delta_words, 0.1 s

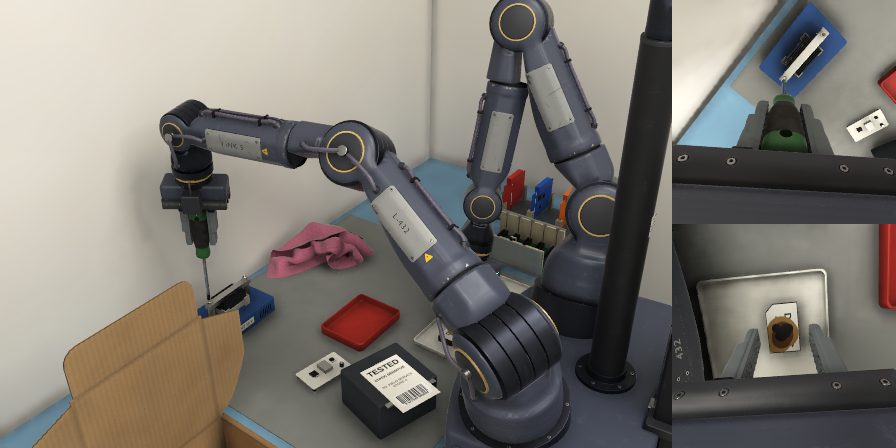R 184 891 1131, -20 95 -23, -76 0 65, 50. L -275 715 1162, -4 100 6, 100 4 -4, 31. Base. Camera 939, -2 52 86, 100 5 0

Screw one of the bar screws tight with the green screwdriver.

R right 0 L down 5 ccw 5 close 31 B500500500
